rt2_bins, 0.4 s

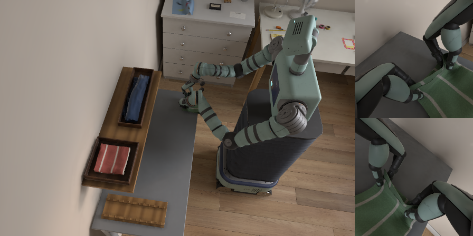R 528 -98 830, -22 23 -95, 97 15 -19, 0, tips 12 30 105, 16 41 105, 2 39 106. L 531 -17 831, -23 -21 -95, -96 19 19, 0, tips 12 -31 105, 15 -43 106, 4 -43 106. Base. Camera 526 926 2111, 3 -55 -83, -99 -11 4

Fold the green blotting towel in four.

0 128 128 128 128 128 128 170 127 109 132 128 150 130 128 144 129 128 128 128 128 128 128 170 127 147 131 129 109 130 128 113 129 128 128 128
